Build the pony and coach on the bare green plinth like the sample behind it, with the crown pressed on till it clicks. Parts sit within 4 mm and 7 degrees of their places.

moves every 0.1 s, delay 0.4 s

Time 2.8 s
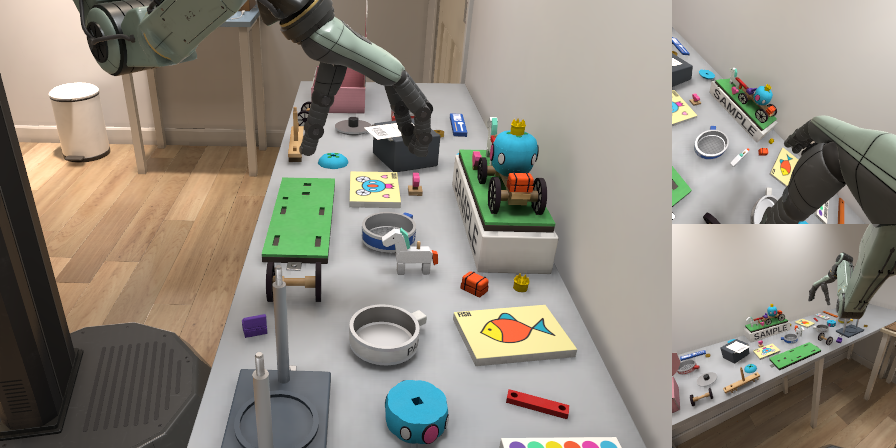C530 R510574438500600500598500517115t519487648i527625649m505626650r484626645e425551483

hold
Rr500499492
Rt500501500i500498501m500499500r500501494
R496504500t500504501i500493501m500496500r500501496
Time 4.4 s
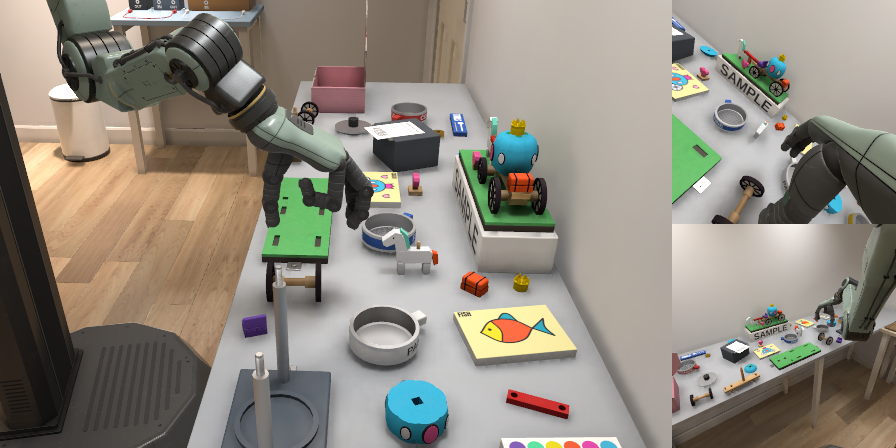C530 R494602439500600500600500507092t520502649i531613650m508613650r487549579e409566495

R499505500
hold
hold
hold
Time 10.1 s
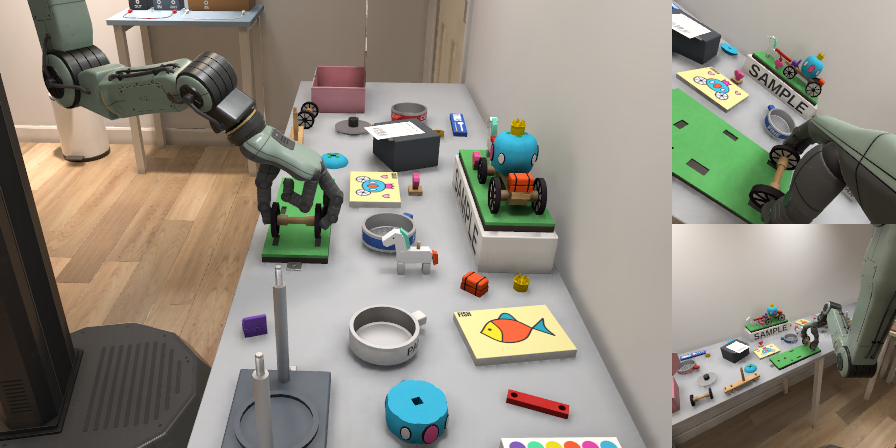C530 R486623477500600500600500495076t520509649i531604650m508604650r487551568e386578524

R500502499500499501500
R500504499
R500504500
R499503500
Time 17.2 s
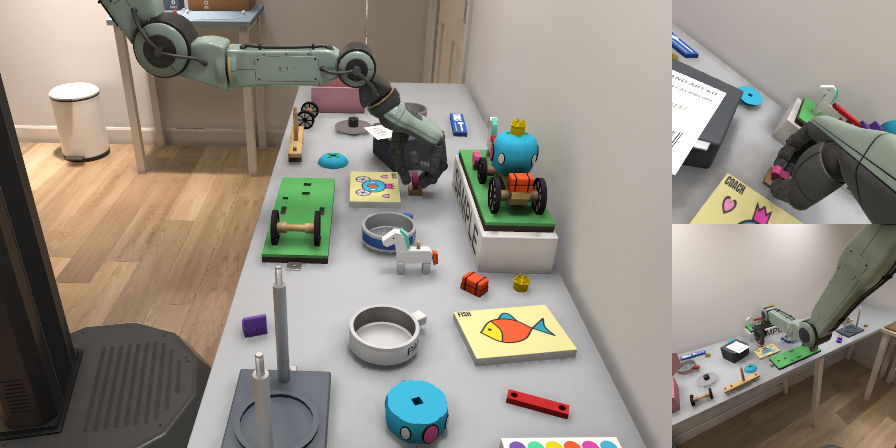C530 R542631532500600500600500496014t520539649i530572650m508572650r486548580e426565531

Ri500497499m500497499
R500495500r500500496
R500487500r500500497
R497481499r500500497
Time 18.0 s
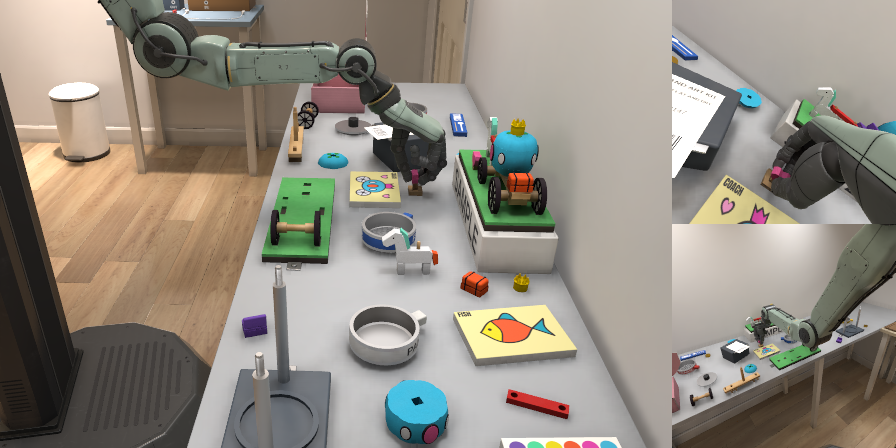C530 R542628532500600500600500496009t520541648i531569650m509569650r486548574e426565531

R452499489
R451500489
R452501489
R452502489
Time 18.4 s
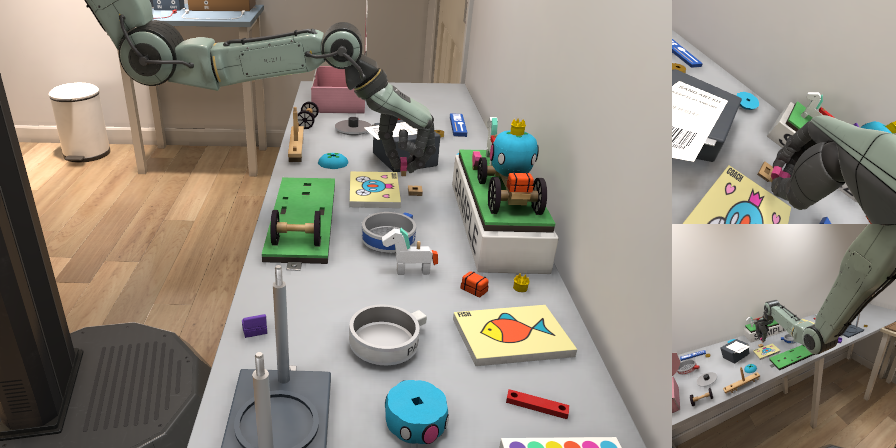C530 R536622531501600500600499496009t520542648i531569650m509569650r486549571e417570530

R451501488t501505499m499496498r500501500
R451501488
R452501489
R454502490
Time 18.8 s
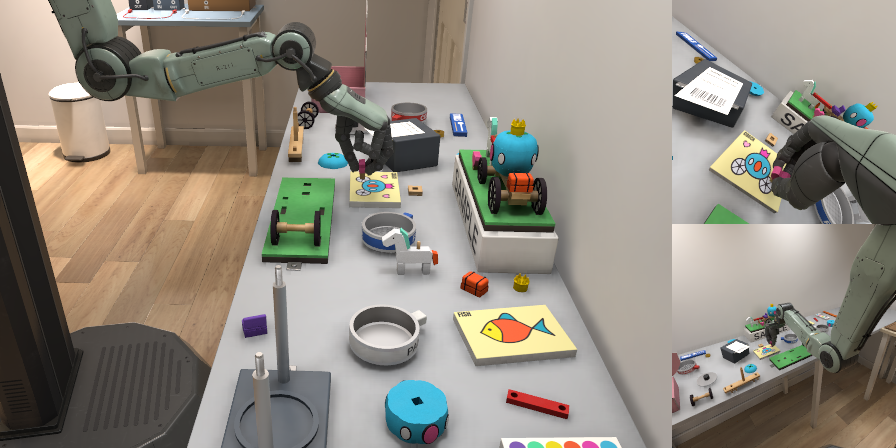C530 R513621526501600500600499496009t520542648i531569650m509569650r486550570e397576530

R458505491
R469509493
R483513496
R494512498
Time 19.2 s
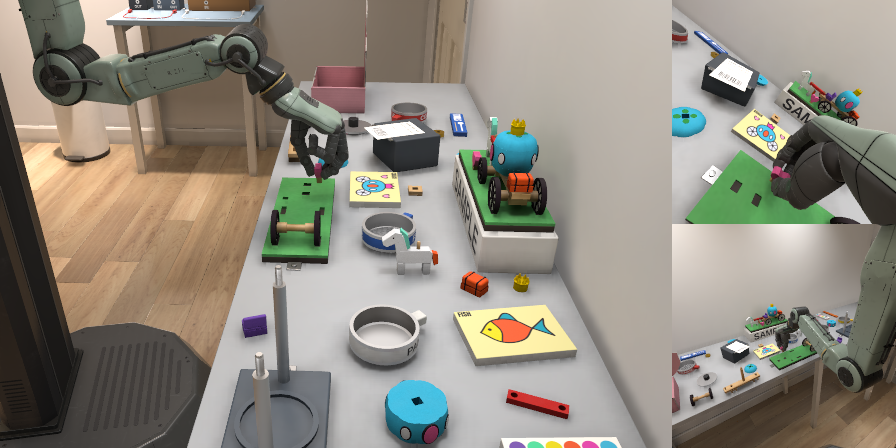C530 R491621521501600500600499496009t520541648i531569650m508569650r486551569e377579532

R499506499500500501500
hold
hold
R501502500
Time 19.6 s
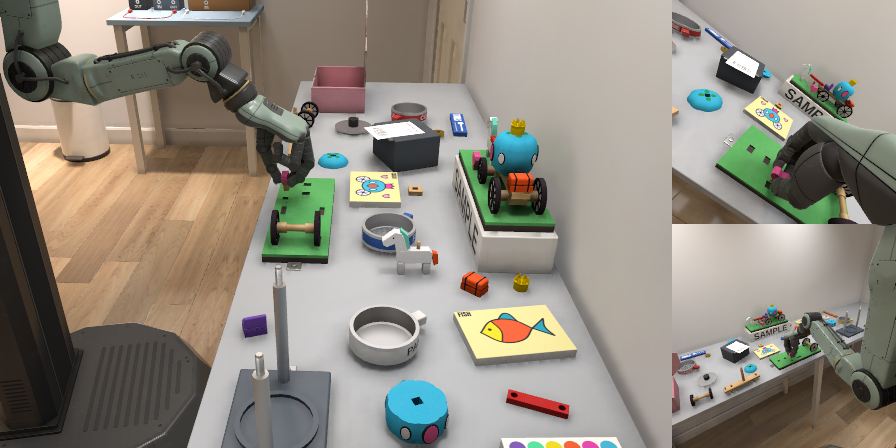C530 R478624518501600500600499496009t520541648i531569650m508569650r486551569e364578535

R502504499
R501506499
R500507500
hold
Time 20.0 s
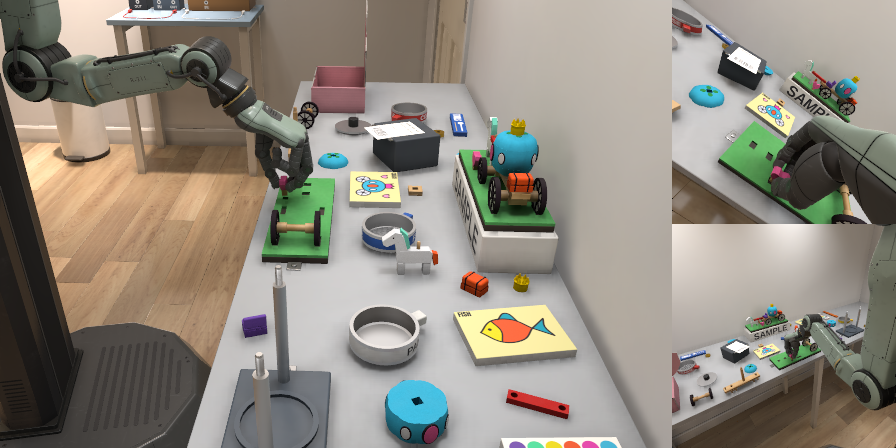C530 R477626517500600500600500496009t520541648i531569650m508569650r486551569e364578535

R500501500
hold
hold
R500500500t500505499m500498499
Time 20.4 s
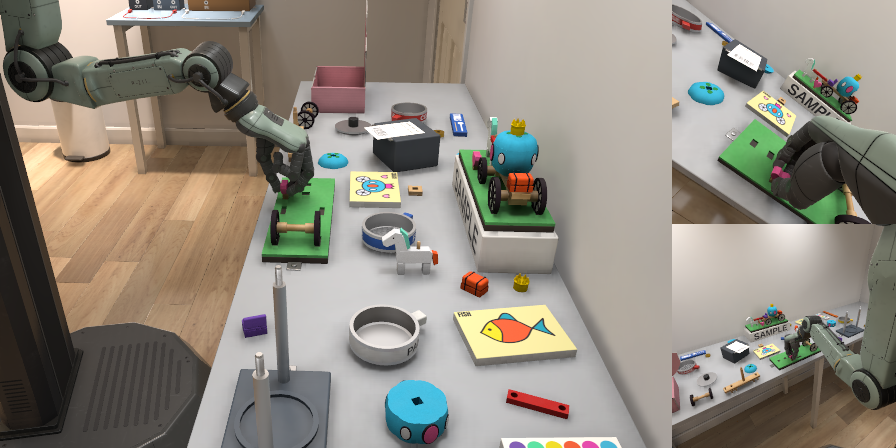C530 R478628517500600500600500496009t520541648i531569650m508569650r486551569e364578535

Rt500502500i500499500m500499500
Rt500499500i500501500m500501500
hold
Rt500499500i500501500m500501500
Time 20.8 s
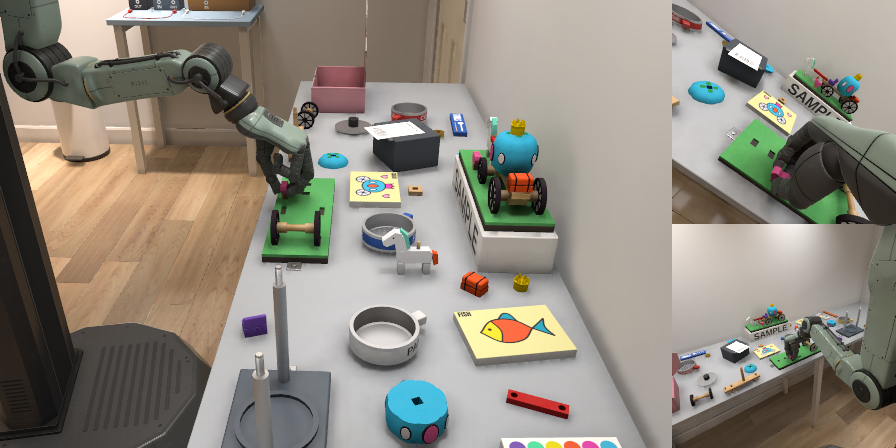C530 R478628517500600500600500496009t520541648i531569650m508569650r486551569e364578535

Rt500499500i500501500m500501500
Rt500497500i500503500m500503500
Rt500494500i500508500m500508500r500499503
Rt500491500i500511500m500511500r500499506
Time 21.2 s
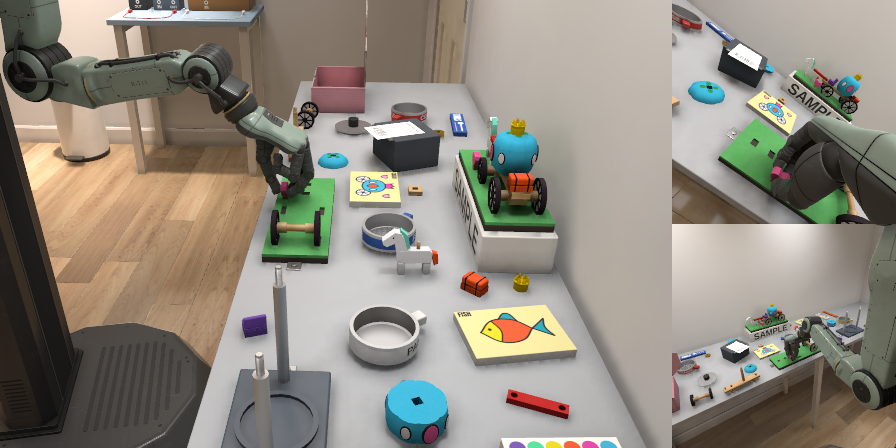C530 R478628517500600500600500496011t520540649i531570650m508570650r486551569e364578535

Rt500489500i500512500m500512500r500499507
Rt500488500i500511500m500511500r500499506
Rt500488500i500511500m500511500r500499504
Rt500489500i500511500m500511500
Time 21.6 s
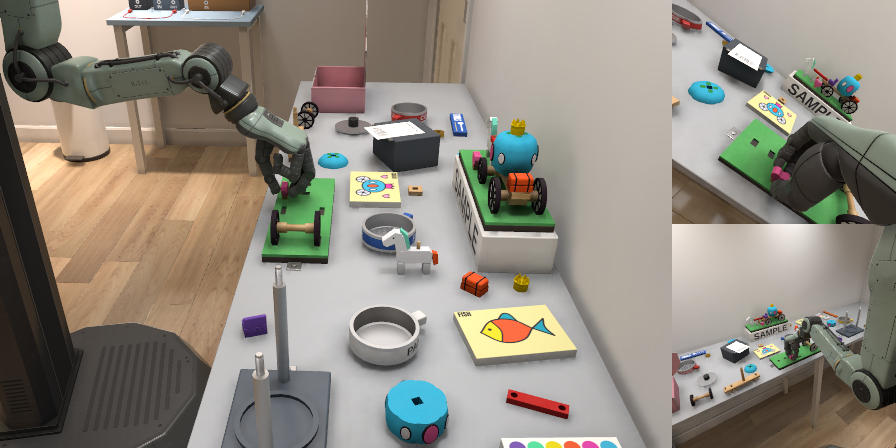C530 R478628517500600500600500496018t520536649i531574650m508574650r486550570e364578535

Rt500489500i500511500m500511500r500500501
Rt500489500i500510500m500511500
Rt500489500i500510500m500510500
Rt500489500i500511500m500510500
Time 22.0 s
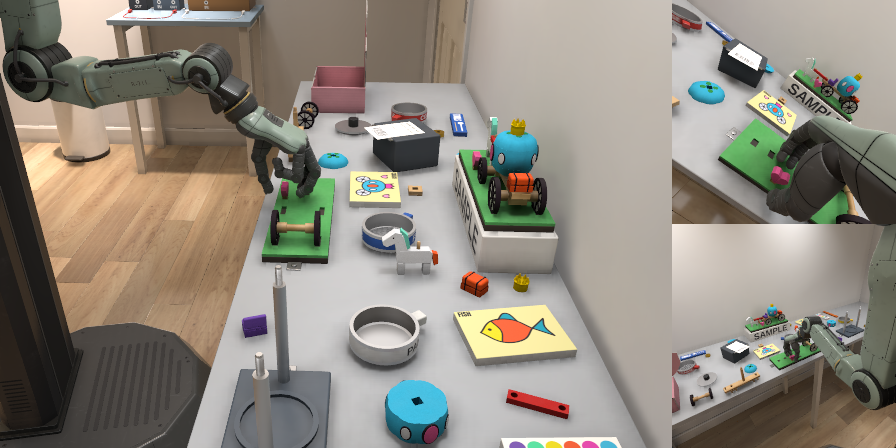C530 R478628517500600500600500496047t520522649i531589650m508589650r486549578e364578535

Rt500489500i500511500m500511500
Ri500508500
Rt500497500
hold
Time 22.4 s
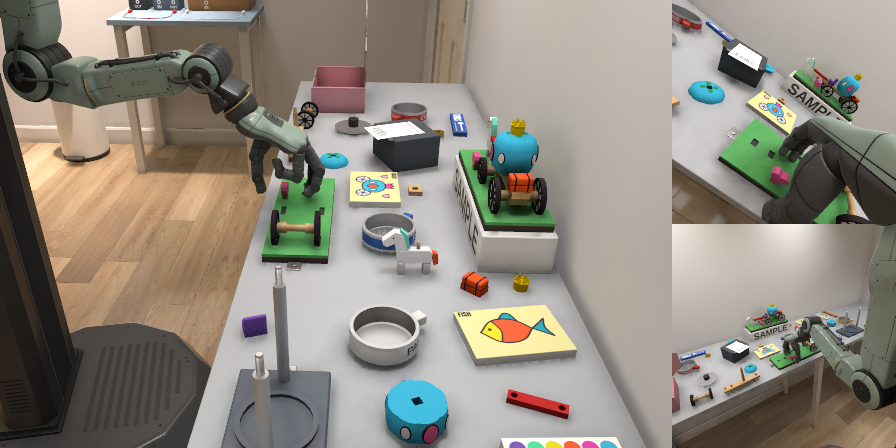C530 R478628517500600500600500496075t519508649i531603650m508603650r486549579e364578535

hold
R500498500
R500489500
R501481501
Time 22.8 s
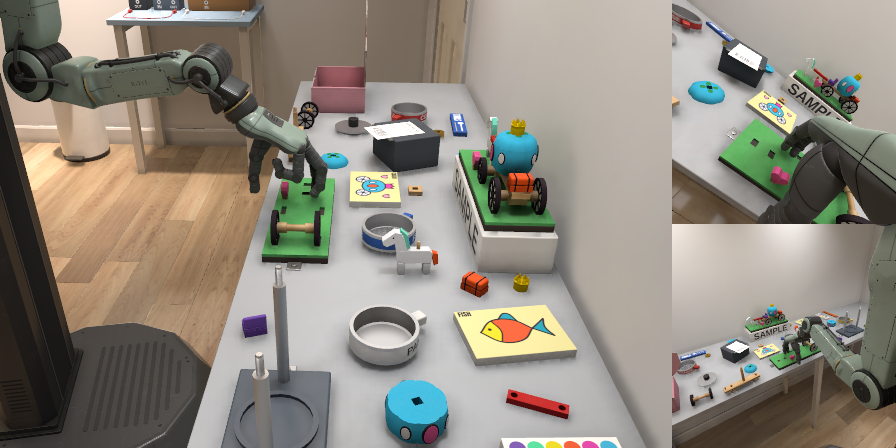C530 R478628517500600500600500496097t519498649i531614650m508614650r486549579e364578535

R503478507500499500500
R507480515500498500500
R516487527500494500500
R523494539501488500500
R523497546501484500500
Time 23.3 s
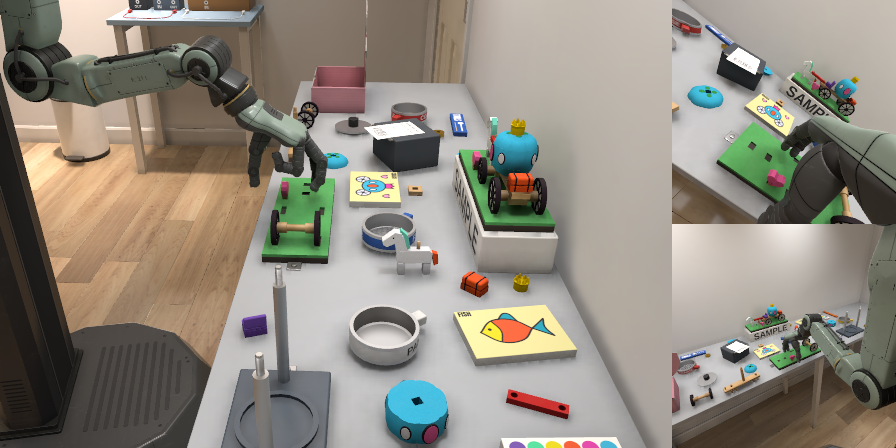C530 R478624517500600500600500496097t519498649i531614650m508614650r486549579e365578535

R521498549500482500500
R517498551500481500500
R514498552501479500500
R512499552501478500500
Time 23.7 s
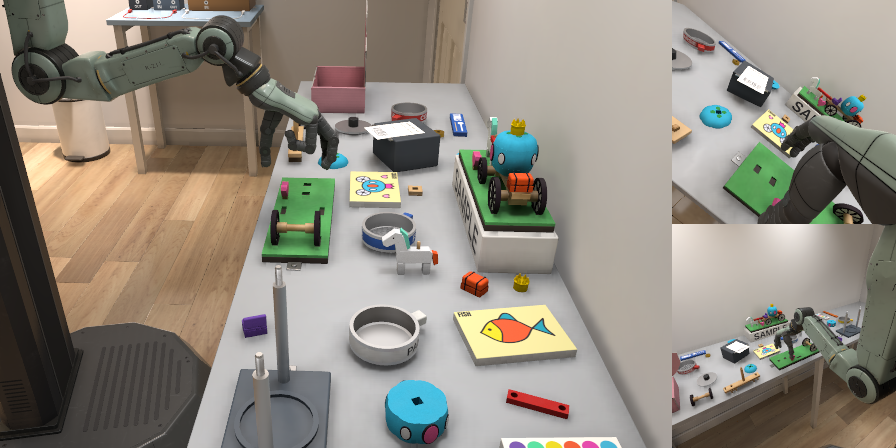C530 R484618529500600500600500505097t519498649i531614650m508614650r486549579e371579533

R511499552501477500500
R509498553501477500500
R506498554501476500500
R503498554501476500500
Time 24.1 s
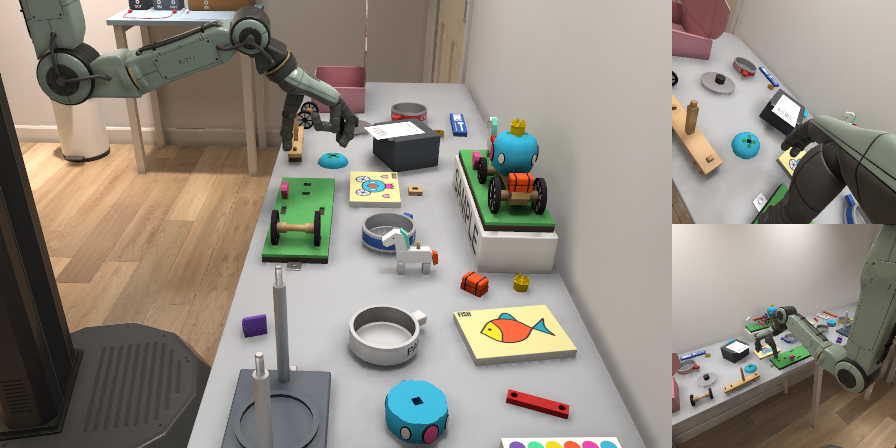C530 R492617551500600499594501534097t519498649i531614650m508614650r486549579e382578532

R501498554502476500500
R498498554502477500500
R496498553501478500500
R494498553501478500500
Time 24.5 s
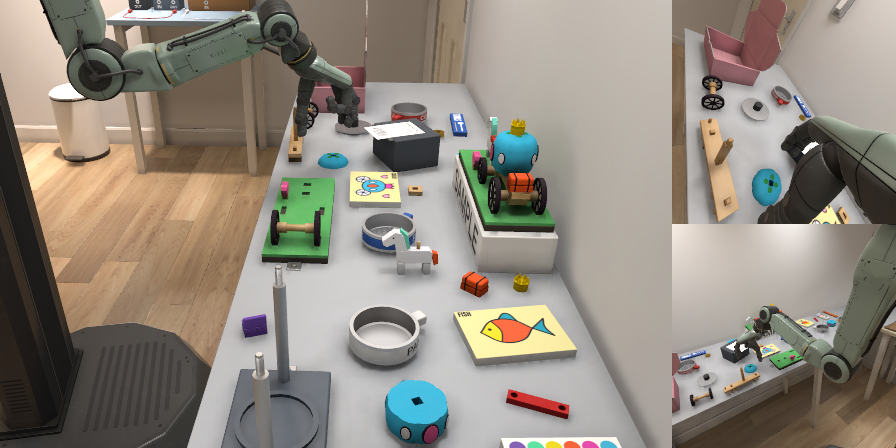C530 R496616574499600499577501564097t519498649i531614650m508614650r486549579e394577536

R492498553501479500500
R489499552501481500500
R486499551501483500500
R483500547501486500500
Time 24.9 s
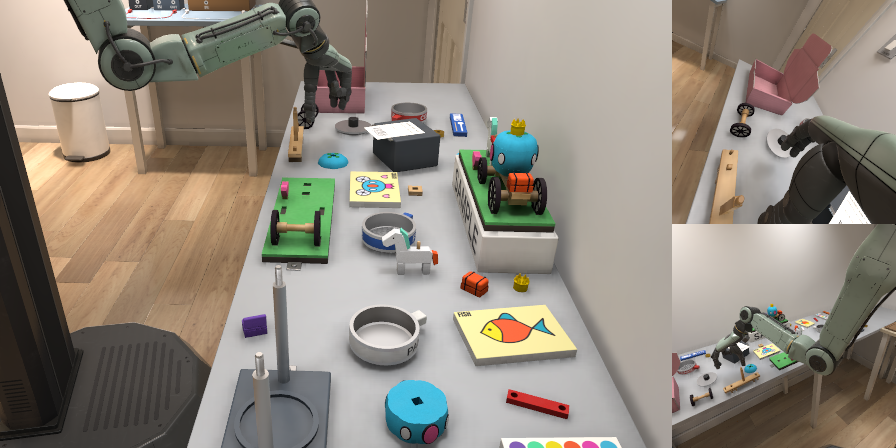C530 R496616595500600499554501584097t519498649i531614650m508614650r486549579e405574542

R483503540501490500500
R489509525501495500500
R496513512
R499510503
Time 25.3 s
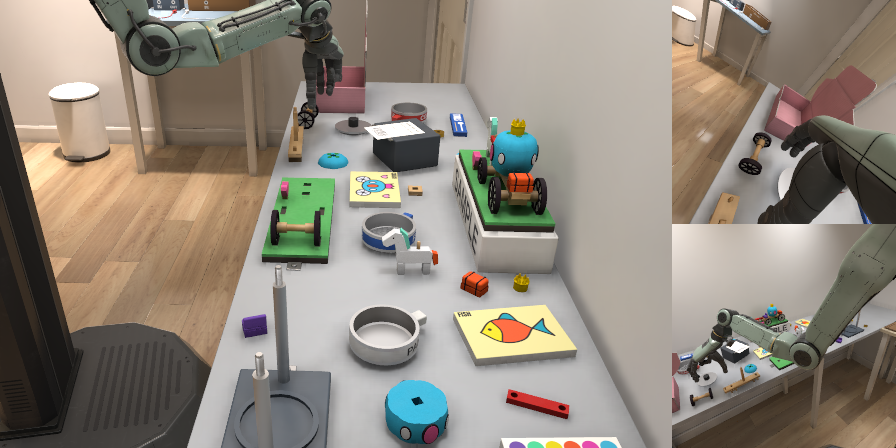C530 R491615621500600499523501597097t519498649i531614650m508614650r486549579e413569552

R500503500
hold
hold
R497506500500499500500
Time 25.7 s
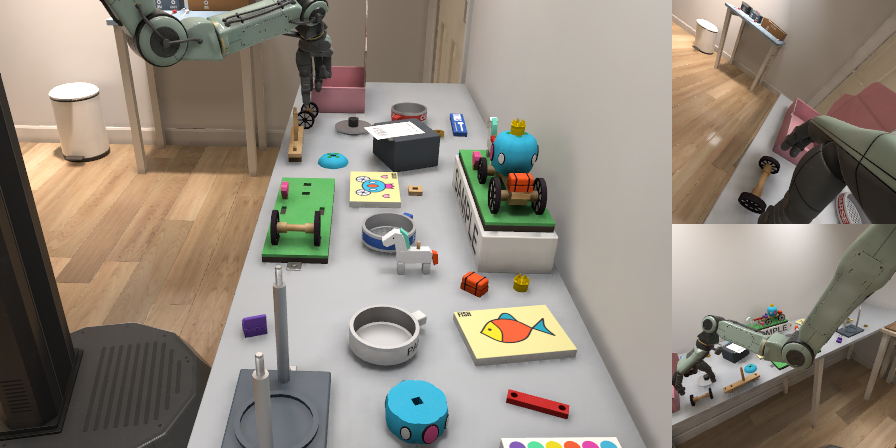C530 R486618633500600499513501599097t519498649i531614650m508614650r486549579e414568557

R495514501500498500500
R495520501
R497522500501499499500
R499519500
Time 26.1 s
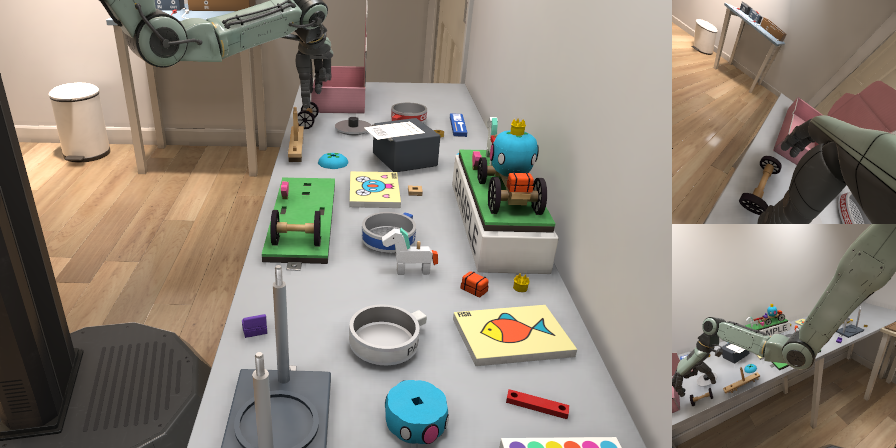C530 R486619633500600500514500599097t519498649i531614650m508614650r486549579e414568557

R500513500
R500506500
hold
hold
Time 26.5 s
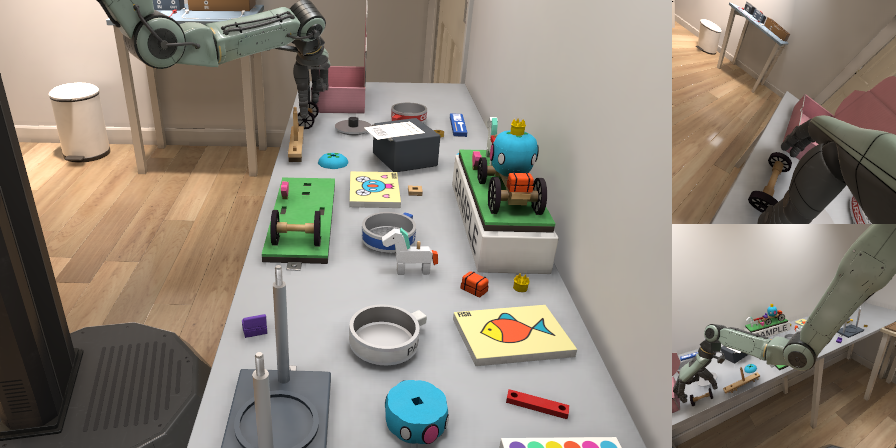C530 R484627634500600500511500599097t519498649i531614650m508614650r486549579e413568556

Rt500501500i500499500m500498500
Rt500504500i500496500m500495500
Rt500504500
Rt500504500i500496500m500495500
Rt500504500i500496500m500495500
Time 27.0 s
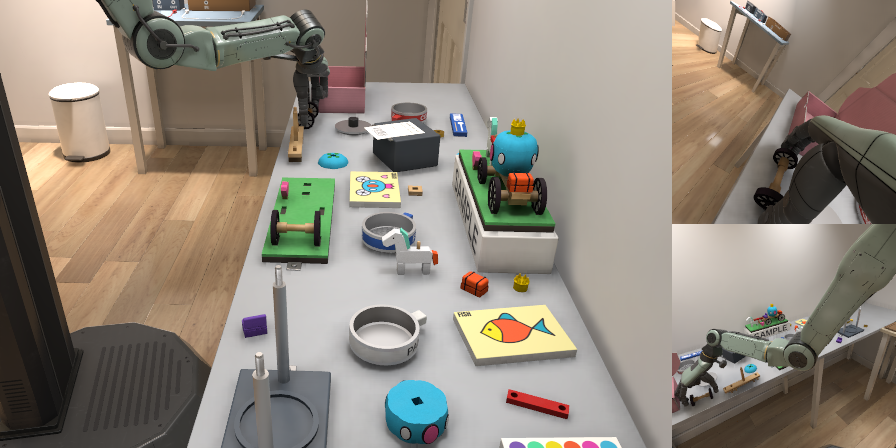C530 R484631634501600501511499599097t519498649i531614650m508614650r486549579e413568556

Rt500504500i500496500m500495500
Rt500504500i500496500m500495500
Rt500504500i500496500m500495500
Rt500504500i500496500m500495500
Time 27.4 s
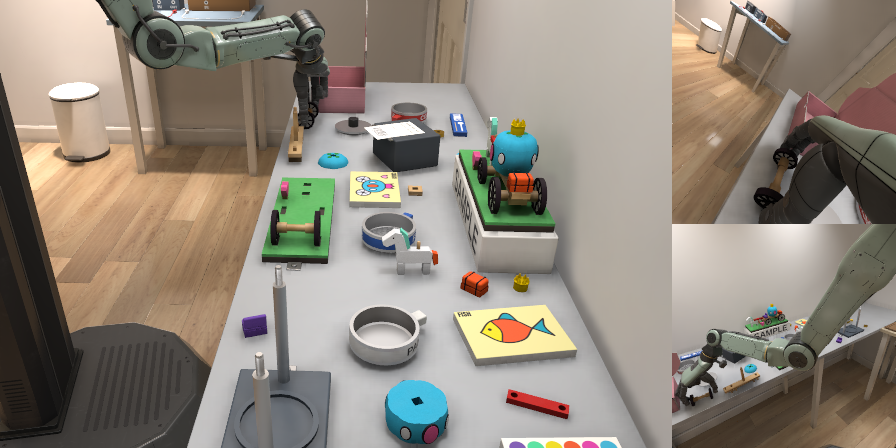C530 R484631634501600501511499599088t520503649i531610650m508609650r486549579e413568556

Rt500499500i500496500m500501500
Ri500501500m500499500
Rt500505500i500499500m500498499
Rt500510500i500498500m500495499r500500496
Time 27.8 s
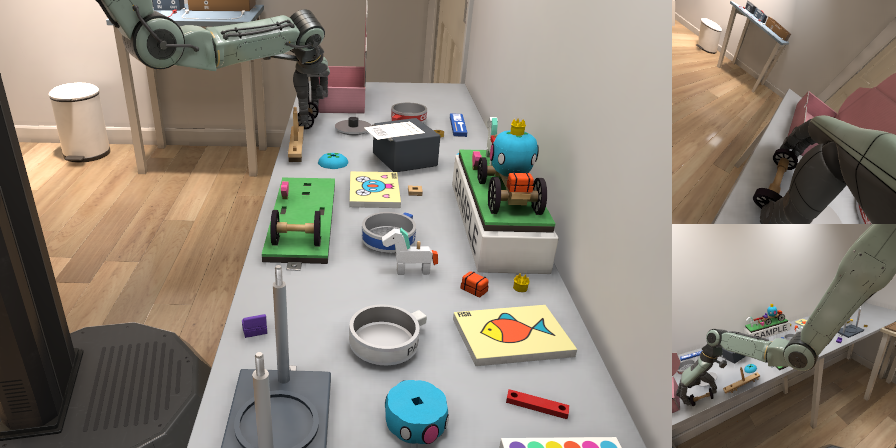C530 R484631634501600501511499599079t520506649i531605650m508603650r486549579e413568556

Rt500509500i499497500
R500498500i499496500
R500489500m500495500r500500497
R501479498i500496500r500500497
